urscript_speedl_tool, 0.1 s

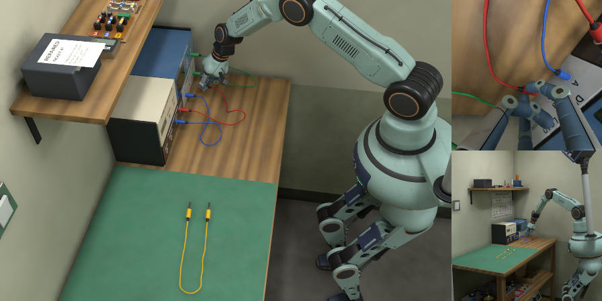R -98 1172 1338, -34 94 6, -92 -35 16, 18, tips 0 29 101, 11 0 143, -11 1 143. Base. Camera 1211, -2 75 66, 100 2 0

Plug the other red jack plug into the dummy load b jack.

speedl(in_tool([-0.012, 0.027, 0.008, 0.00, 0.00, 0.00]), a=5)
rq_move(250)
set_thumb([0.000, 0.000, 0.000])
set_index([0.000, 0.000, 0.000])
set_middle([0.000, 0.000, 0.000])
set_base([0.000, 0.000, 0.00])
